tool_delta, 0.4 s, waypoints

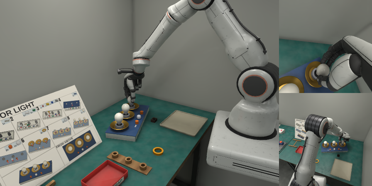R -58 491 1141, 0 100 0, -32 0 95, 36, tips 21 36 176, 33 92 177, 9 94 178, -14 57 91, -30 56 82. Base. Camera 594, 0 37 93, 100 1 0

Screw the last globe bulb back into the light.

R500502500500500575483t503518496i499494499m500491497r500500494l501501495 B500500500
